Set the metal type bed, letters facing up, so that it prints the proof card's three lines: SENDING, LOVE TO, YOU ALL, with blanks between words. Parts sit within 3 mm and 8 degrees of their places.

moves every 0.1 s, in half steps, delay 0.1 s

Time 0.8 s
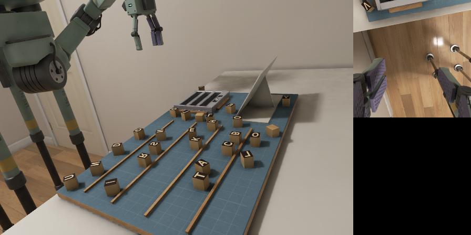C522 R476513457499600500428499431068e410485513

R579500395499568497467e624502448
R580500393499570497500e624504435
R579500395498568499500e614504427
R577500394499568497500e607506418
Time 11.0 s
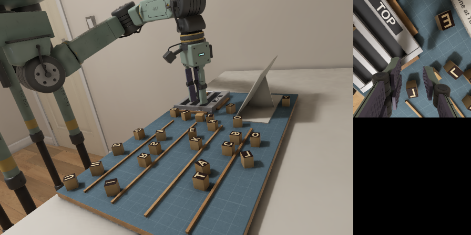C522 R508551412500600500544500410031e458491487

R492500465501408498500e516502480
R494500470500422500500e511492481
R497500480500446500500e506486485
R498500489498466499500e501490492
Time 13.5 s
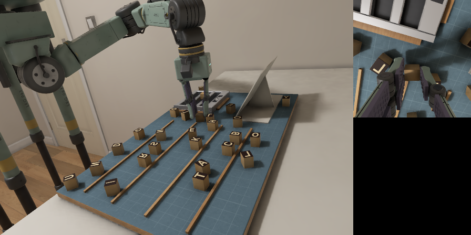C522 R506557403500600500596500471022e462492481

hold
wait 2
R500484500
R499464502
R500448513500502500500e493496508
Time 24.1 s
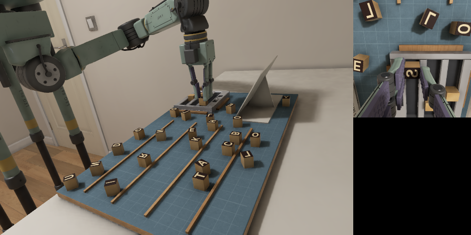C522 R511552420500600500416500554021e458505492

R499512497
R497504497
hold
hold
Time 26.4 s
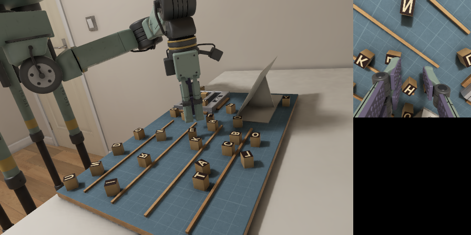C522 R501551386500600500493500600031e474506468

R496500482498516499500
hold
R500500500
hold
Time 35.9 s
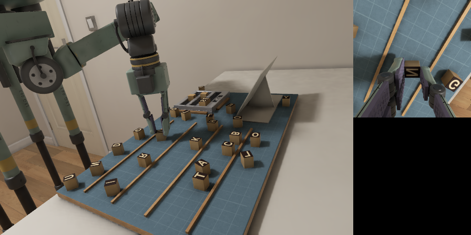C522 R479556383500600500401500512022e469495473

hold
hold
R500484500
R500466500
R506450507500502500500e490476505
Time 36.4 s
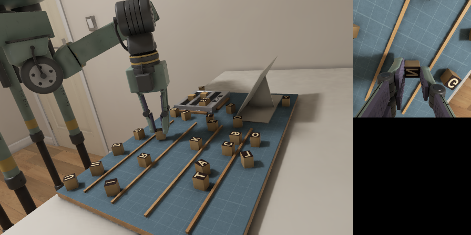C522 R479554383500600500401500512021e468494473

R515448518500506500500e485478512
R529466536500510500500e482494525
R546486555500516500500e482514538
R561498572499520502500e478524547
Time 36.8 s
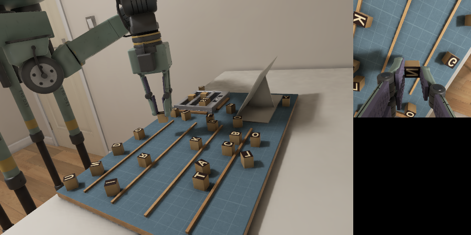C522 R484545388500600500401500517021e466491475

R568502583502524501500e476524549
R572504588503526499500e474524546
R572502588501526498500e477526540
R574502589500526500500e478526537
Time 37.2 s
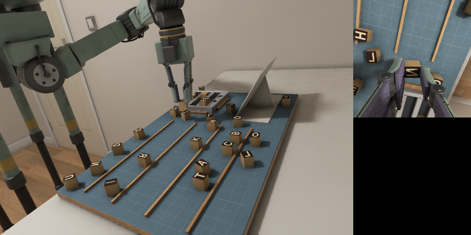C522 R498545406499600500406499534021e461496485

R571504586501524498500e484522526
R563504577503522499500e486514520
R549502563503518499500e491510514
R535502543501512498500e495506507
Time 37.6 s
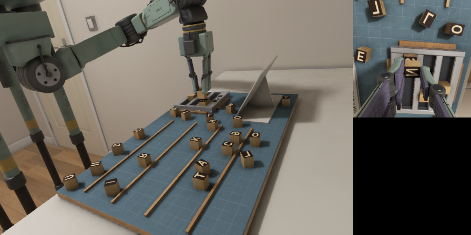C522 R512546423499600500413499550021e457501492

R523502525501508498500e496502505
R510500512
hold
hold
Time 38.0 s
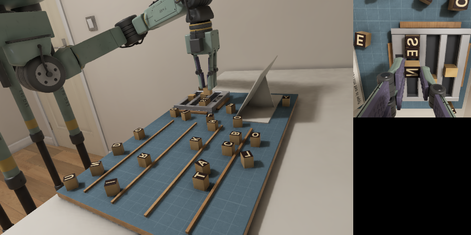C522 R516546428500600500416500554021e456502493

hold
R500514500
R500526500500498500500
R500528500
R500522500
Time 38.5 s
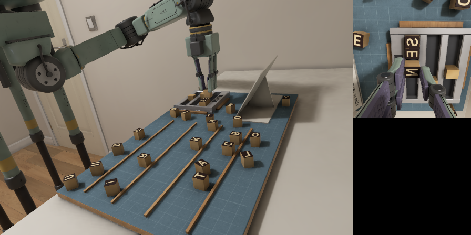C522 R516549428500600500415500553021e456503493

R500518500
R498516499
R499510497
R497504497
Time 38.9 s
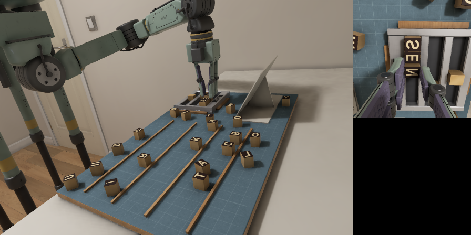C522 R516553428500600500415500553021e456506494

R499500497
hold
hold
hold
R500500500500500500510
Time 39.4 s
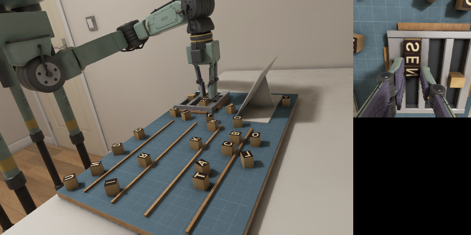C522 R516553427500600500415500553021e456506494

R500500500500500500504
hold
hold
hold
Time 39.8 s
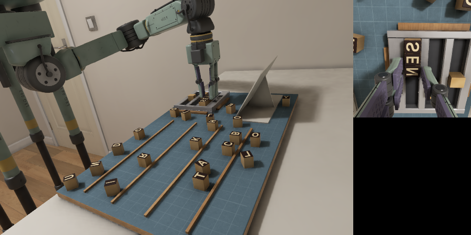C522 R516553427500600500415500553026e456506494

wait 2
R500488500
R499478497500500500505
R490482492500498500500e499484497
R479494482500496500500e498488499
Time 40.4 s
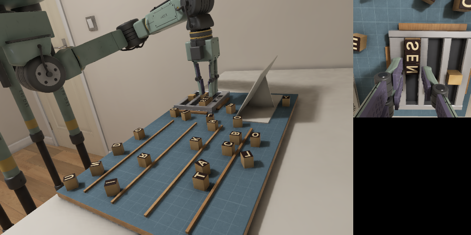C522 R516551427500600500415500553029e456505493

R460500464500492500500e498490499
R438500447500486500500e501492496
R417500429500482500500e505488491
R406500419500478500500e510482485
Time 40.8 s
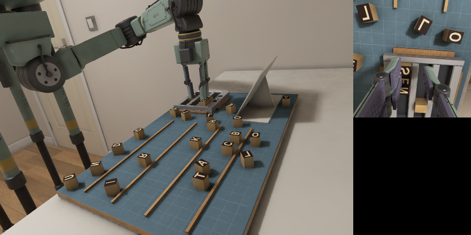C522 R506550419500600500411500546031e456503493

R397502409499476502500e519478473
R398502411499478502500e524478464
R395502408497478501500e529476455
R398502411497476501500e531472445
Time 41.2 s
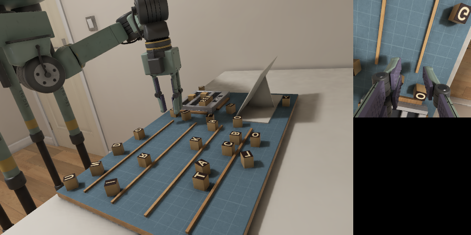C522 R485551400501600501405500531031e460498488

R397500411499476502500e536466432
R402500413499478502500e537468424
R413500423497480501500
R426502434497484501500e536504426
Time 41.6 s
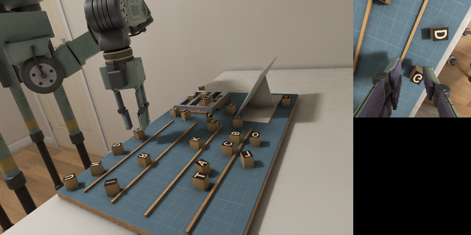C522 R463551382501600500401501515031e467491474

R448502455499488502500e530516447
R470502472e518510468
R488500487e507502488
hold
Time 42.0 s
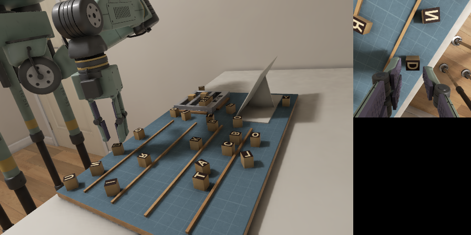C522 R454551373500600500400500508031e472491462

hold
R500500500
R500502500500498500500
R500512500
R502522501498498499500
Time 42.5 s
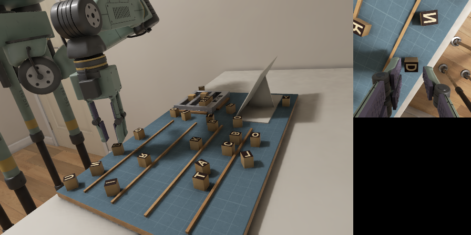C522 R454551373500600500400500507031e473491461

R502522501
R500518500
hold
hold
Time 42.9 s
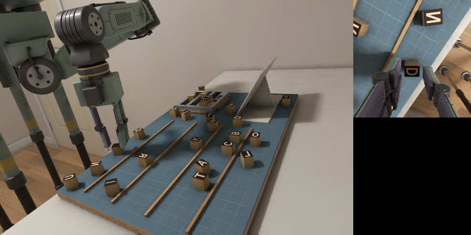C522 R454555373500600499400500506031e473493462

R500500500
R500500500500500500483
hold
hold
hold
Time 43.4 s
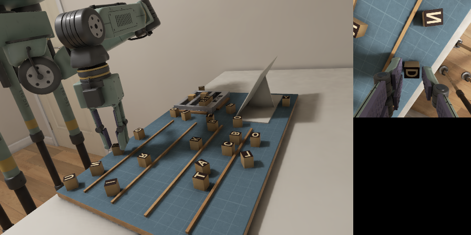C522 R454556373500600499400500506025e473494462

hold
hold
hold
hold
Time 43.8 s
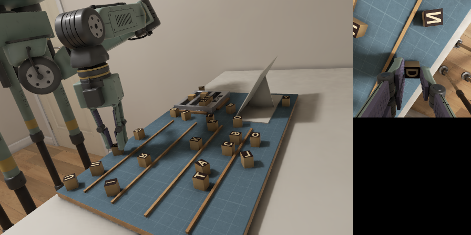C522 R454556373500600499400500506022e473494462

hold
hold
R500484500
R502466501
R510450508500502500490
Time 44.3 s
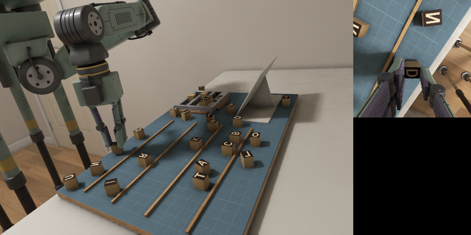C522 R454554373500600499400500506021e473493462

R520448516500504500500e486482520
R537464533502508501500e483494534
R553486547502512501500e482516553
R570500564500516500500e478534566
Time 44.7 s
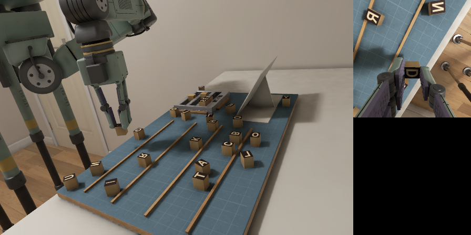C522 R459545378500600500401500511021e470491466

R585502576500518500500e471536572
R589502582501520498500
R589502582503520499500
R591502583503520499500e461502554
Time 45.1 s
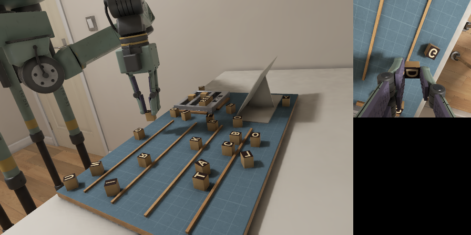C522 R477545394500600499403500524021e465499481

R592502581503520499500e460484545
R593500583501522498500e467496537
R593500583501522498500e478516530
R591502583501520498500e486518520
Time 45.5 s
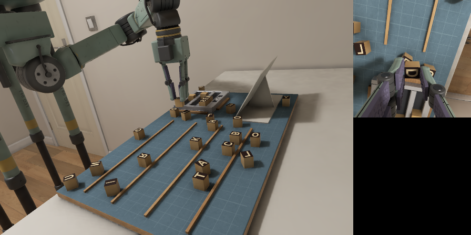C522 R496545411499600499408500539021e458500490

R587502577501518498500e484490513
R579502570501518498500e486480508
R566500558501514498500e495490502
R545502540501510498500
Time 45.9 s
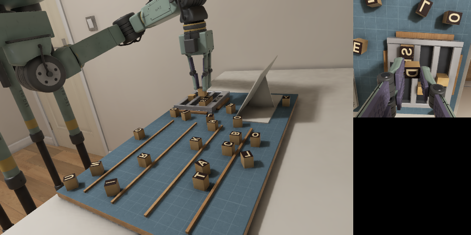C522 R513546427499600499414500550021e454500494

R528500523503506499500
R512500509
hold
hold
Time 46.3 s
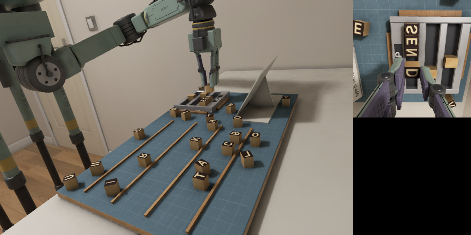C522 R518546432499600500415499553021e455500494

R500500500
R500502500
R502514501498502499500
R503526499
R500528500
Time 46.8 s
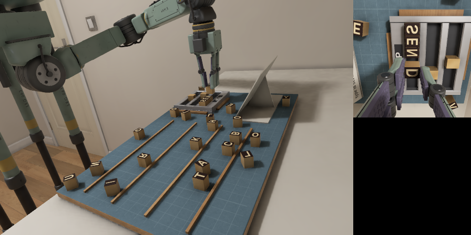C522 R519548432500600500416500554021e455501494

R498524499
R500518500
R501516498
R499510497e500500500
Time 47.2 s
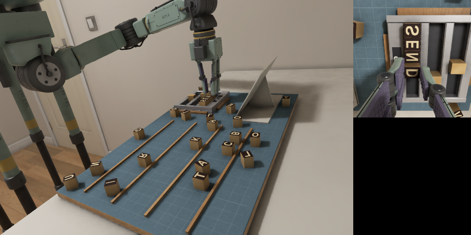C522 R519552432500600500416500554021e455504495

R498504495498500499500e497496501
hold
hold
hold
R500500500500500500510
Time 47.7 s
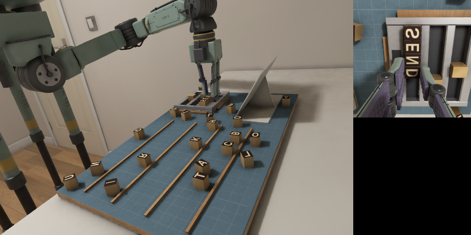C522 R518553431500600499416500554021e455504495

R500500500500500500504
hold
hold
hold
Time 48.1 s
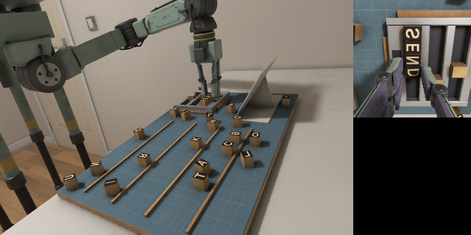C522 R518553431500600499416500554026e455504495

R500500500
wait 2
R500488500
R499480497500500500505
R493482489500498500500
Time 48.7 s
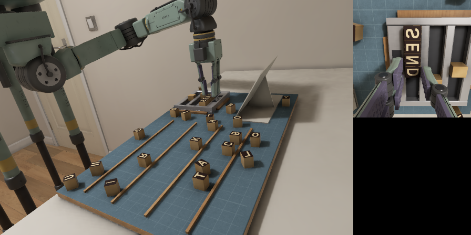C522 R518552431500600499416500554026e455504495

R485492477500494500500
R472498455500490500500
R458502433500486500500e513486483
R444502409500482500500e521480472
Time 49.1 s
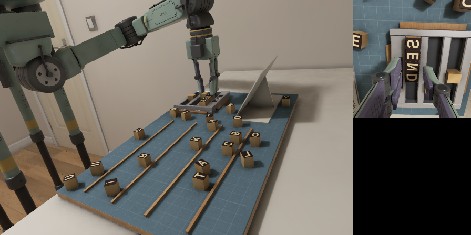C522 R515550426500600499414501550031e456503493

R433502394500478500500e530482460
R427500386500476500500e536482449
R427500386499476502500e536476443
R427500386499476502500e539476434
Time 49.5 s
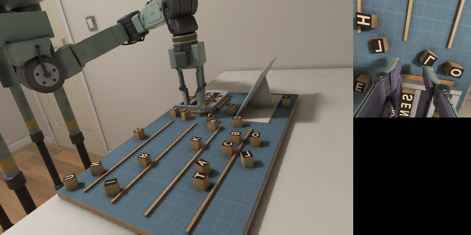C522 R502550405501600500407501537031e461498486

R425502385499474502500e539474423
R425502385499474502500e538474416
R426500383500476500500e537476407
R427500386498476499500e532478401
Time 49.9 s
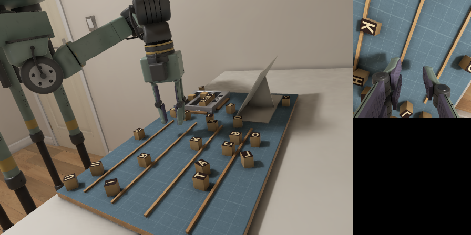C522 R488551384500600500402500522031e469492470

R427502386498476499500e534500395
R427502386497474501500e533516388
R432502390499476502500e521508384
R438500402500478500500e508494396
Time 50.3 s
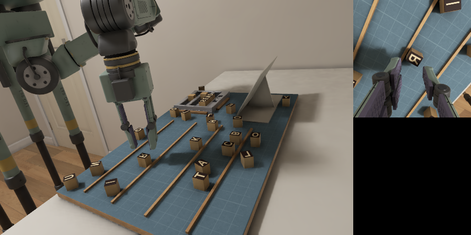C522 R471551357500600500400500502031e477491447

R448500421498482499500e501490417
R465500444497488501500e497492444
R482500468497494501500e497496467
R492500486e499500487
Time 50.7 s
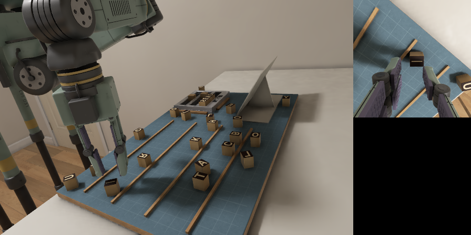C522 R460551340500600500401500489031e477490428

Re500502496
R500500500500500500500
R500500500
hold
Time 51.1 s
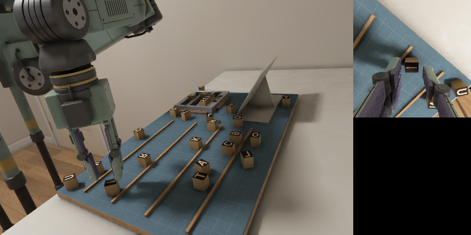C522 R459551338500600500401500488031e477490426

R502502501
R502512501
R501522503
R499524502500498500500
R500518500
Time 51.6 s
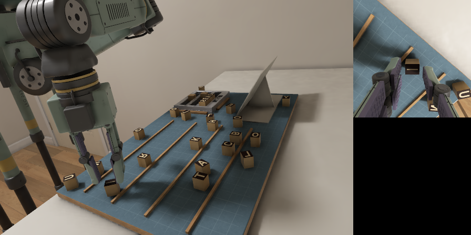C522 R459553338500600500401500488031e478491426

R500510500
hold
hold
R500500500500500500483
